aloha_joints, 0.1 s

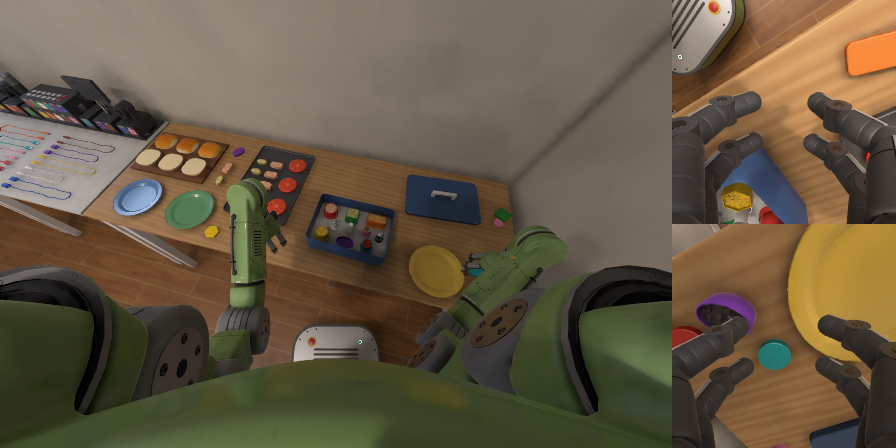R joints 50 -14 35 90 126 140 24, 318 -471 95, 3 -2 -100, 61 79 0, 51, tips 19 -34 147, 18 34 147, -18 34 146, -18 -34 147. L joints 3 -16 40 91 114 155 -26, 429 217 123, 0 0 -100, 72 69 0, 34, tips 19 25 147, 18 -25 146, -18 -25 147, -18 25 146. Torso joints 751. Base. Head 0 60. Camera 99 -1 820, 49 0 -87, 0 -100 0
[0.057, -0.274, 0.702, 1.585, 1.993, 2.700, -0.446, 0.27, 0.019, 0.025, 0.147, 0.018, -0.025, 0.146, -0.018, -0.025, 0.147, -0.018, 0.025, 0.146, 0.864, -0.238, 0.609, 1.571, 2.207, 2.452, 0.415, 0.41, 0.019, -0.034, 0.147, 0.018, 0.034, 0.147, -0.018, 0.034, 0.146, -0.018, -0.034, 0.147, 0.751, 0.000, 0.000, 0.000, 0.001, 1.052]

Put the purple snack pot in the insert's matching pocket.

[0.056, -0.274, 0.702, 1.585, 1.992, 2.700, -0.445, 0.27, 0.019, 0.024, 0.147, 0.018, -0.025, 0.146, -0.018, -0.025, 0.147, -0.018, 0.025, 0.146, 0.947, -0.188, 0.589, 1.528, 2.185, 2.464, 0.493, 0.43, 0.019, -0.035, 0.147, 0.018, 0.035, 0.147, -0.018, 0.035, 0.146, -0.018, -0.035, 0.147, 0.751, 0.000, 0.000, 0.000, 0.001, 1.052]
